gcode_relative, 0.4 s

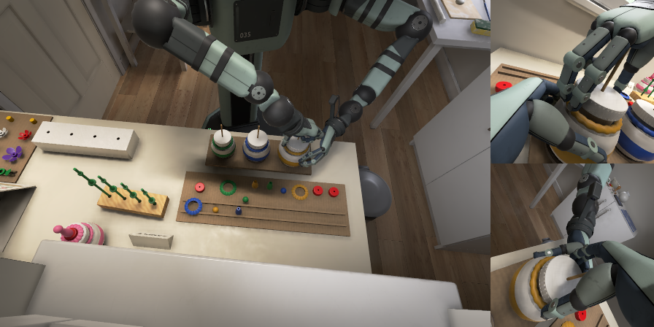R 465 40 860, -1 -1 -100, -4 100 -1, 77, tips 13 -5 105, 20 84 105, 6 84 105, -9 34 55. L 471 50 818, -16 -94 -31, -98 17 -1, 81, tips 13 13 102, 18 -85 106, 3 -85 106, -10 -86 103. Base. Camera 817 -226 1478, -45 14 -88, 25 97 2

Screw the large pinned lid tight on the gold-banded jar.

T1 G91 G1 X0.3 Y-0.3 Z1.2 A0.3 B0.2 C40.9 S76.8
T2 G91 G1 X0.0 Y0.0 Z0.0 A0.0 B0.0 C0.0 S70.1
